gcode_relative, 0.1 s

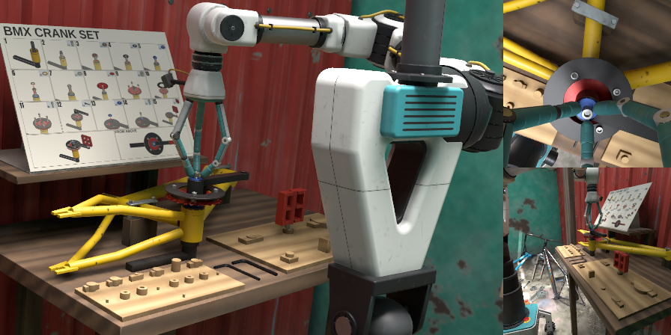R 548 -38 183, 0 0 -100, 3 -100 0, 16, tips 0 -14 199, 12 7 199, -12 7 199. Base. Camera -675 800 531, 76 -61 -22, -60 -79 11

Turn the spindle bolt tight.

G91 G1 X-0.5 Y0.4 Z3.1 A0.0 B0.0 C0.0 S16.5
